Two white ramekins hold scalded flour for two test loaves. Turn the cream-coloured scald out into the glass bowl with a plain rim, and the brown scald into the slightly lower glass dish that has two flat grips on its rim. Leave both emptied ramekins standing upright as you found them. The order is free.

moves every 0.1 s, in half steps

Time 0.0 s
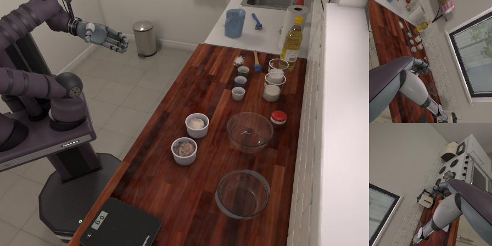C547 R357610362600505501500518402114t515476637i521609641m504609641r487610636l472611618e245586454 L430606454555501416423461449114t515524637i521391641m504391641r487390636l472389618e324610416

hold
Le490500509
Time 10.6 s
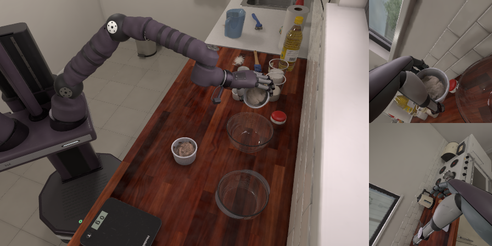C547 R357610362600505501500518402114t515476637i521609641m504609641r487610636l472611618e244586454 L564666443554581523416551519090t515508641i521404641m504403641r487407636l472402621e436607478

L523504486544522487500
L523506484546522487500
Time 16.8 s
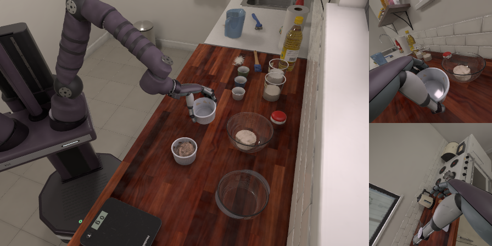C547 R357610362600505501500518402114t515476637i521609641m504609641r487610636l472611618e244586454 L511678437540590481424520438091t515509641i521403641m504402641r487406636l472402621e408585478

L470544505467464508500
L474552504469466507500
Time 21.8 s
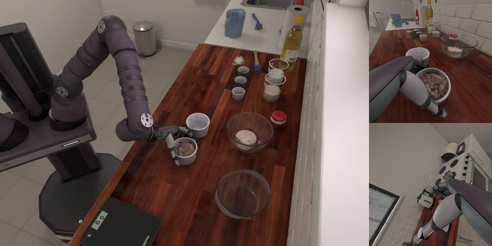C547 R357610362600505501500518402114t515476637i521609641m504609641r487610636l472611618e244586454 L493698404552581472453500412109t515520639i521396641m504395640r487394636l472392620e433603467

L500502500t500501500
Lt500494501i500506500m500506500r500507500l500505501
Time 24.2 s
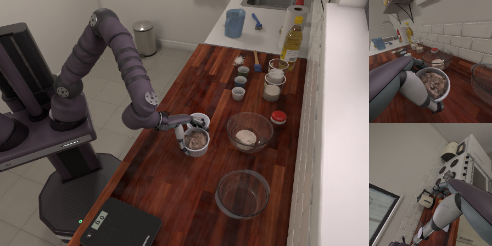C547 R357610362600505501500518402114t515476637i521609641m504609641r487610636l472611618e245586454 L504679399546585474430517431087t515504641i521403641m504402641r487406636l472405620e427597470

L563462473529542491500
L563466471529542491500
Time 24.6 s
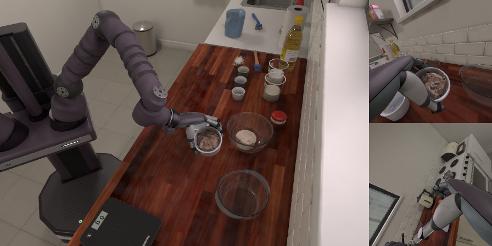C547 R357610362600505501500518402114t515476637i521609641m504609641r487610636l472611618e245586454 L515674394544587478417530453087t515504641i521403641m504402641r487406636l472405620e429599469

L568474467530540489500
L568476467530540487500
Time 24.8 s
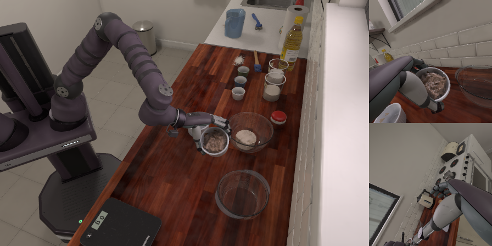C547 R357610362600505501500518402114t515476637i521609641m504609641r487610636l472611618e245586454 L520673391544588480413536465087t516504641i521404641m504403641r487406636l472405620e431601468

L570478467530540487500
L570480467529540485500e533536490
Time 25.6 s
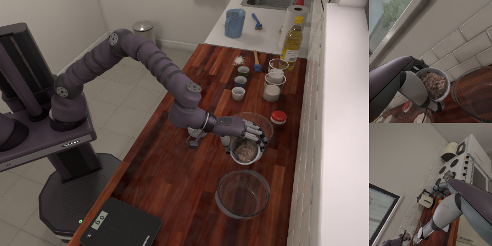C547 R357610362600505501500518402114t515476637i521609641m504609641r487610636l472611618e245586454 L545669380552585491417553518087t516505641i521404641m504403641r487406636l472405620e441614462

L563494469521524485500
hold
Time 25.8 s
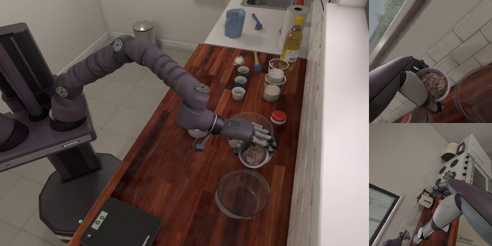C547 R357610362600505501500518402114t515476637i521609641m504609641r487610636l472611618e245587455 L551669378555583493421554528087t516505641i521404641m504403641r488406636l472405620e444618459

L515494492
hold
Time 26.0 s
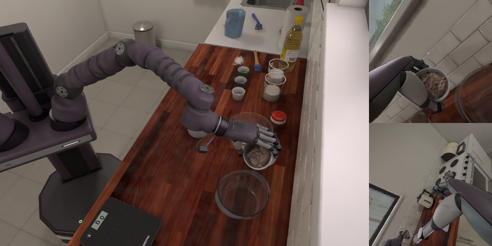C547 R357610362600505501500518402114t515476637i521609641m504609641r487610636l472611618e245587455 L554669376556583493423555532087t516505641i521404641m504403641r488406636l472405620e445620458

hold
hold
hold
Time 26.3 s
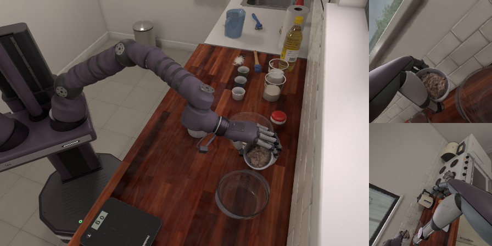C547 R357610362600505501500518402114t515476637i521609641m504609641r487610636l472611618e245587455 L554669376556582493423555532087t516505640i521404641m504403641r488406636l472405620e445620458

hold
L496492499
L494490499
hold
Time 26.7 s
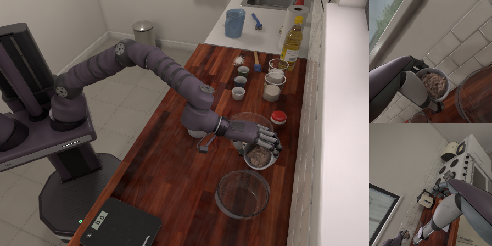C547 R357610362600505501500518402114t515476637i521609641m504609641r487610636l472611618e245587455 L554669376556582493423555531087t516505640i521404641m504403641r488406636l472405620e445620458

hold
hold
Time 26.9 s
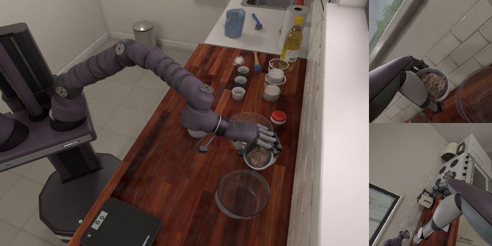C547 R357610362600505501500518402114t515476637i521609641m504609641r487610636l472611618e245587455 L554669376556582493423555531087t516505640i521404641m504403641r488406636l472405620e445620458

hold
L504496491511510493500
L512498481522520487500
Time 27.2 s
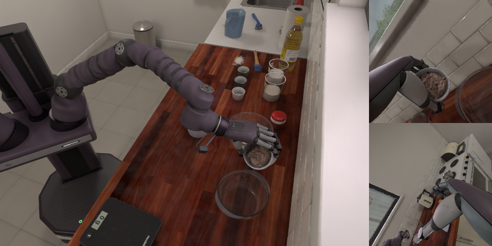C547 R357610362600505501500518402114t515476637i521609641m504609641r487610636l472611618e245587455 L554669376557582493424556533087t516505640i521404641m504403641r488406636l472405620e445620458

L518500471530528479500
L521502466533530476500
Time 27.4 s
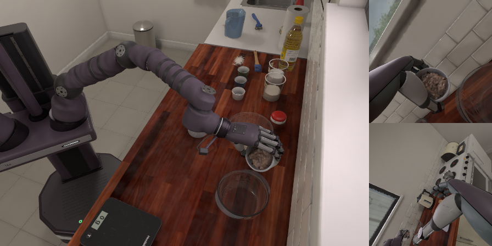C547 R357610362600505501500518402114t515476637i521609641m504609641r487610636l472611618e245587455 L556669374560580495429556542087t516505640i521404641m504403641r488406636l472405620e445622456

L518504465535530473500t497475501
L516504465535528473500
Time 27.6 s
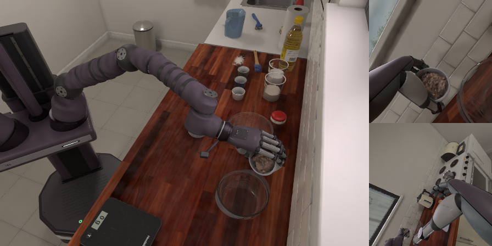C547 R357610362600505501500518402114t515476637i521609641m504609641r487610636l472611618e245587455 L558669371565576497437556553086t516505640i521404641m504403641r488406636l472405620e446624454

L513506466537528473500
L509506467536526471500
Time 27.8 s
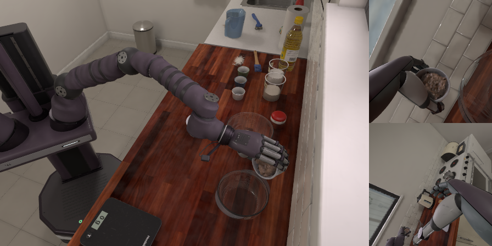C547 R357610362600505501500518402114t515476637i521609641m504609641r487610636l472611618e245587455 L560670368571571499446555564086t515505640i521404641m504403641r488406636l472405620e447626452

L505506470536524469500
L499506471536522469500e502514481
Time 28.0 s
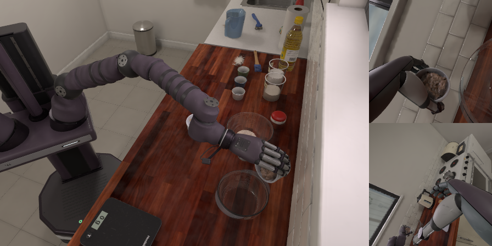C547 R357610362600505501500518402114t515476637i521609641m504609641r487610636l472611618e245587455 L561671366576565501455552572086t515505640i521404641m504403641r488406636l472405620e447627450

L492502475538520468500
L487500478538518468500
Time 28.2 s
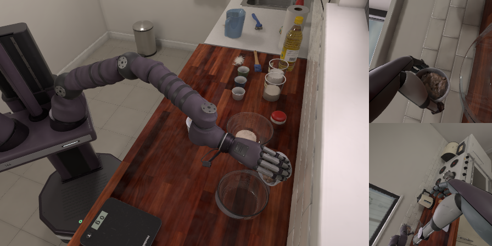C547 R357610362600505501500518402114t515476637i521609641m504609641r487610636l472611618e245587455 L561671364582558503464548580086t515505640i521404641m504403641r488406636l472405620e447628449

L481496482539516466500
L480494484539514466500
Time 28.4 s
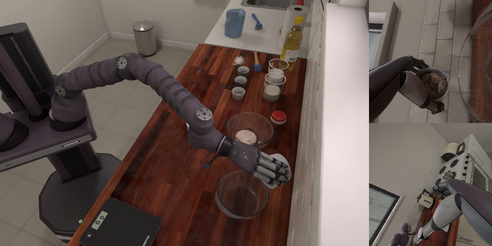C547 R357610362600505501500518402114t515476637i521609641m504609641r487610636l472611618e244586455 L560671362587550504472542586086t515505640i521404641m504403641r488406636l472405620e446628448

L480494484539510466500
L480496484539508466500
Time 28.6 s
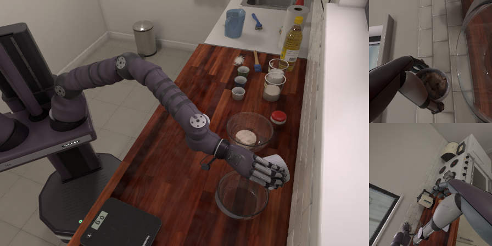C547 R357610362600505501500518402114t515476637i521609641m504609641r487610636l472611618e244586455 L559671361591541506478534591086t515505640i521404641m504403641r488406636l472405620e446627447

L478498485541506466500
L478498487541504466500e496502484
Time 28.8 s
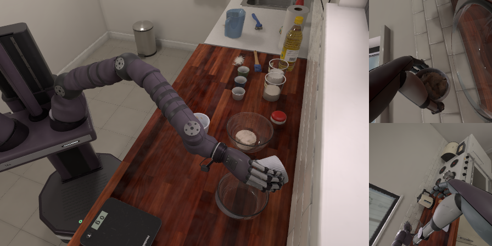C547 R357610362600505501500518402114t515476637i521609641m504609641r487610636l472611618e244586455 L558670360595531508483526595086t515505640i521404641m504403641r488406636l472405620e445627446

L478498487541504466500
L480498486542502468500
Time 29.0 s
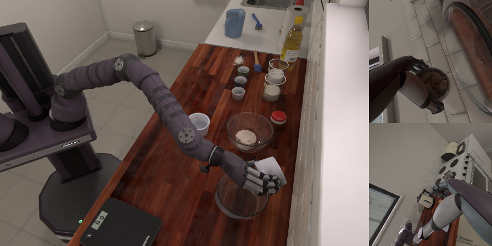C547 R357610362600505501500518402114t515476637i521609641m504609641r487610636l472611618e245587455 L557670359597521510486516598086t515505640i521404641m504403641r488406636l472405620e445627445

L483500488540502470500
L483498488535502473500
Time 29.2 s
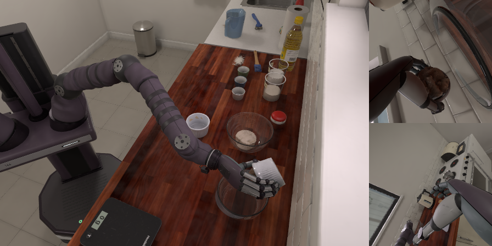C547 R357610362600505501500518402114t515476637i521609641m504609641r487610636l472611618e245587455 L555670358599511511488506599086t515505640i521404641m504403641r488406636l472405620e444627443

L486498493524502482500
L491500496
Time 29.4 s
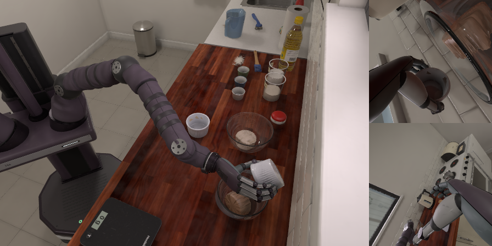C547 R357610362600505501500518402114t515476637i521609641m504609641r487610636l472611618e245587455 L554669357599504511489498599086t515505640i521404641m504403641r488406636l472405620e444627441

L496498499505500495500
hold
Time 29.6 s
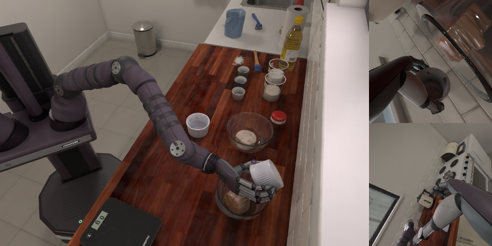C547 R357610362600505501500518402114t515476637i521609641m504609641r487610636l472611618e245587455 L554670356599502511489496599086t515505640i521404641m504403641r488406636l472405620e444627441

hold
L498496500500500500500
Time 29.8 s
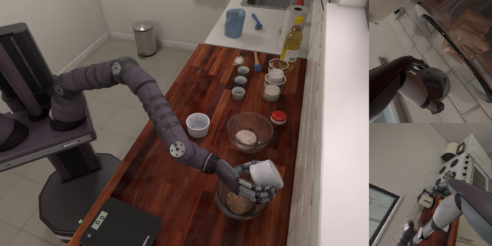C547 R357610362600505501500518402114t515476637i521609641m504609641r487610636l472611618e245587455 L554670356599501511489496599086t515505640i521404641m504403641r488406636l472405620e444627441

hold
L499496502
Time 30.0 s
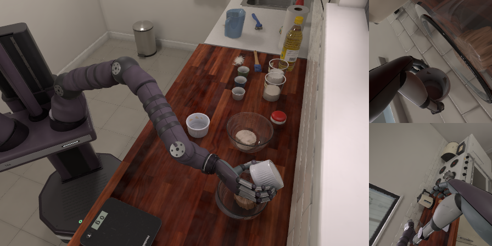C547 R357610362600505501500518402114t515476637i521609641m504609641r487610636l472611618e245587455 L554670356599502511489496599086t515505640i521404641m504403641r488406636l472405620e444627441

L497496503
hold
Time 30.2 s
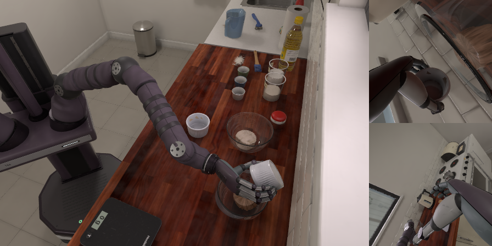C547 R357610362600505501500518402114t515476637i521609641m504609641r487610636l472611618e245587455 L554670356599502511489496599086t515505640i521404641m504403641r488406636l472405620e444627441

hold
hold
L502494508488498509500
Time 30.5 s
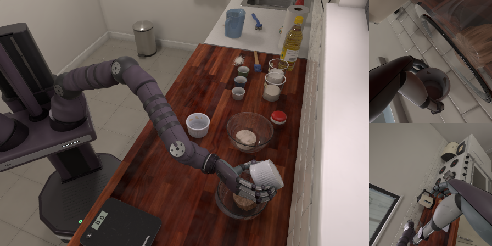C547 R357610362600505501500518402114t515476637i521609641m504609641r487610636l472611618e245586455 L554670357599502511489496599086t515505640i521404641m504403641r488406636l472405620e444627441

L508492515475498516500
L509490522465498525500
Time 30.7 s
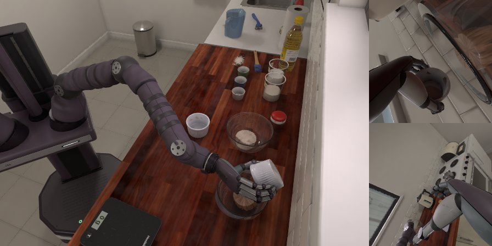C547 R357610362600505501500518402114t515476637i521609641m504609641r487610636l472611618e245586455 L555670357599506512488501599086t515505640i521404641m504403641r488406636l472405620e444627442

L508490525461498528500
L502490524460498530500e509492537
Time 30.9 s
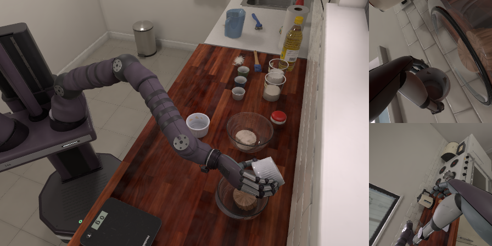C547 R357610362600505501500518402114t515476637i521609641m504609641r487610636l472611618e245587455 L556670359598515511487510599086t515505640i521404641m504403641r488406636l472405620e444626444

L498488525460496530500
L492486527460496532500
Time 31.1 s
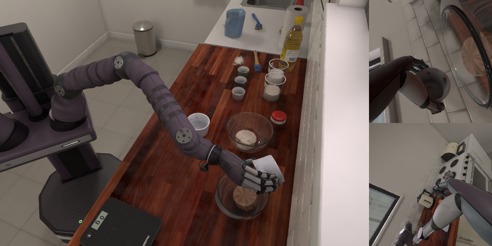C547 R357610362600505501500518402114t515476637i521609641m504609641r487610636l472611618e245586455 L556670361596524510485520597086t515505640i521404641m504403641r488406636l472405620e445625447

L488486527460494532500
L480488529460494532500
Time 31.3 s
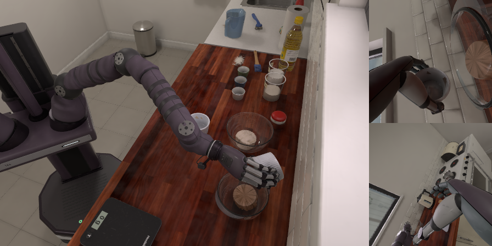C547 R357610362600505501500518402114t515476637i521609641m504609641r487610636l472611618e244586454 L555670363594534508481529594086t515505640i521404641m504403641r488406636l472405620e445624450

L474488529460492532500
L470488530462490532500
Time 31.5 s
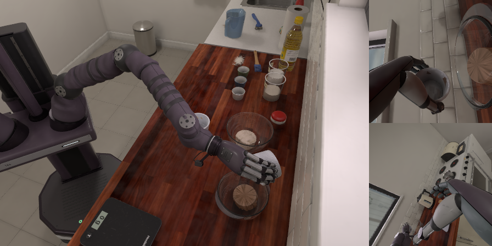C547 R357610362600505501500518402114t515476637i521609641m504609641r487610636l472611618e244586454 L553670365590543506477537590086t515505640i521404641m504403641r488406636l472405620e445621453

L466486531462486532500
L460488530464484531500e489472540
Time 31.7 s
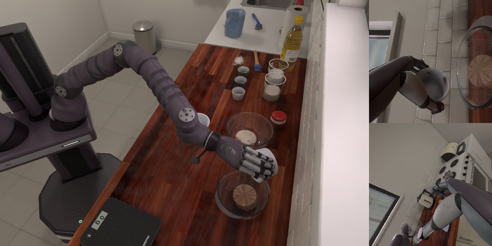C547 R357610362600505501500518402114t515476637i521609641m504609641r487610636l472611618e245586454 L551669367586551504470544585086t515505640i521404641m504403641r488406636l472405620e444619456

L456488531464482531500
L452488532464480529500
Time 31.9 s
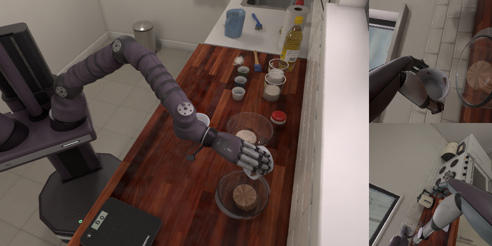C547 R357610362600505501500518402114t515476637i521609641m504609641r487610636l472611618e245586454 L547669370581559502462549579086t515505640i521404641m504403641r488406636l472405620e443617459

L451490534464478529500
L446490533463476527500
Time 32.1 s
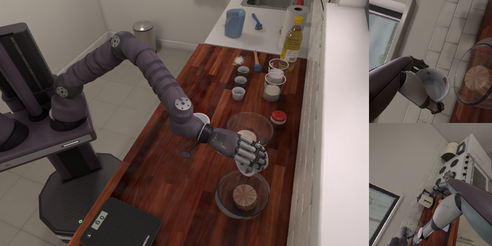C547 R357610362600505501500518402114t515476637i521609641m504609641r487610636l472611618e245586454 L544669372576566500454553571086t515505640i521404641m504403641r488406636l472405620e441614462

L445492536465474527500
L442492534465474527500
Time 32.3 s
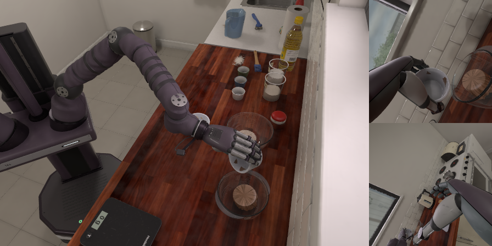C547 R357610362600505501500518402114t515476637i521609641m504609641r487610636l472611618e245586454 L539669375570571498445556562086t515505640i521404641m504403641r488406636l472405620e440611465

L443494536467472526500t499475501
L440496535467470524500
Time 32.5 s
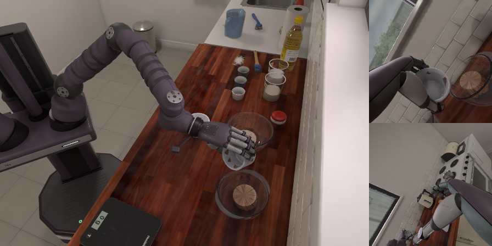C547 R357610362600505501500518402114t515476637i521609641m504609641r487610636l472611618e245586454 L535669378565576496436557552086t515505640i521404641m504403641r488406636l472405620e438608467

L440498535468468522500
L440498535468468522500e476472522
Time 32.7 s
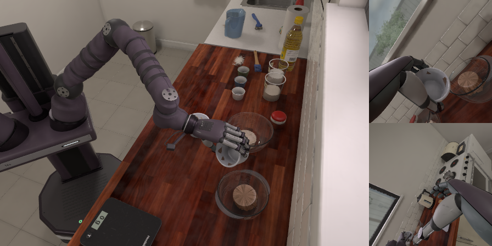C547 R357610362600505501500518402114t515476637i521609641m504609641r487610636l472611618e245586454 L530669380560580494429557541086t515505640i521404641m504403641r488406636l472405620e435606468

L441500537468468520500
L441500537468466520500
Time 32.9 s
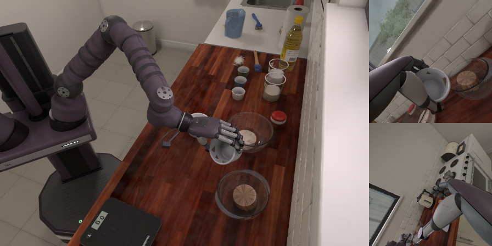C547 R357610362600505501500518402114t515476637i521609641m504609641r487610636l472611618e244586454 L525669383556583492422556529086t515505640i521404641m504403641r488406636l472405620e433603470

L441502537467466518500
L442504534469464518500
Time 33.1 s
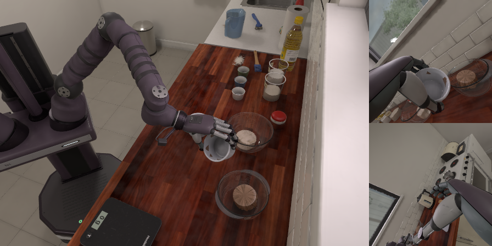C547 R357610362600505501500518402114t515476637i521609641m504609641r487610636l472611618e244586454 L520670386552585490417553516086t515505640i521404641m504403641r488406636l472405620e431601471

L445506536469464518500
L446508533469464518500
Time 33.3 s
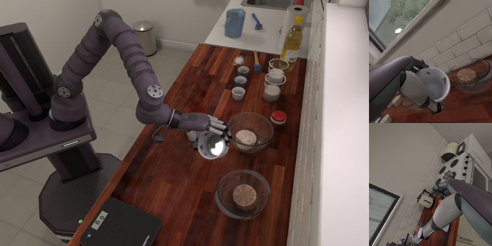C547 R357610362600505501500518402114t515476637i521609641m504609641r487610636l472611618e244586454 L516671388549586487414550503086t515505640i521404641m504403641r488406636l472405620e429599472

L446510533469462516500
L448512531470462513500
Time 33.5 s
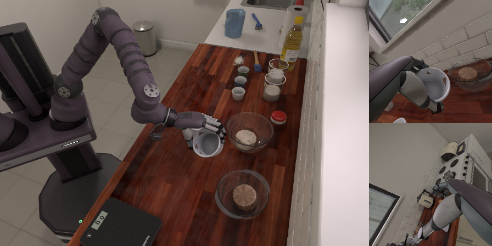C547 R357610362600505501500518402114t515476637i521609641m504609641r487610636l472611618e244586454 L512672391547587484412546490086t515505640i521404641m504403641r488406636l472405620e427598473

L450514530470462513500
L452514530470462511500
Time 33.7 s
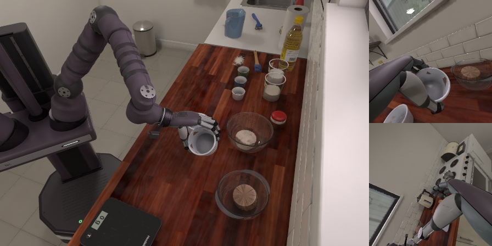C547 R357610362600505501500518402114t515476637i521609641m504609641r487610636l472611618e244586454 L508673393545587482412541477086t515505640i521404641m504403641r488406636l472405620e426596473

L454516529470460511500
L455518529472460511500e499500502
